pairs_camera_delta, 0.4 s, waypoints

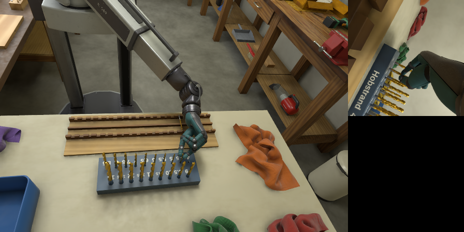R 30 122 678, -60 71 -37, 80 53 -29, 0, tips 21 41 122, 22 56 121, 6 29 74, -9 26 81, -17 28 71. Base. Camera 1468, 15 -64 -75

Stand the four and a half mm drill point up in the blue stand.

position x=+0 y=+1 z=+1 rotation rx=+0.1 ry=+0.0 rz=+0.0 thumb thumb_x=+1 thumb_y=-5 thumb_z=+0 index index_x=+0 index_y=+3 index_z=+1 ring ring_x=+0 ring_y=+0 ring_z=+0 little little_x=+0 little_y=+0 little_z=+0 | base forward=+0 left=+0 turn_left=+0.0
